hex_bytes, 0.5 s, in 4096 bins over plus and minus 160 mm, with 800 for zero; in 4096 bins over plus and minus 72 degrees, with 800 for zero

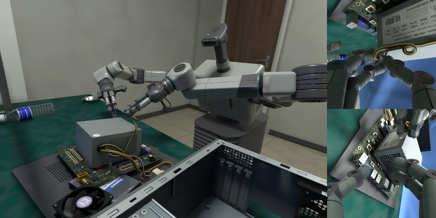R -186 252 701, 39 47 -80, -3 -86 -52, 34, tips 0 -26 145, 12 25 146, -12 25 146. L -110 222 630, -80 56 -23, 15 -17 -97, 0, tips 0 10 145, 12 -15 147, -12 1 144. Camera 355, 2 31 95, 100 -5 0

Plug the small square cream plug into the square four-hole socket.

7F47C27F77E38177F8BB28008008008008008008008008008D37818A76FD75C583FFF8007E27EF80081F7FF8008187ED
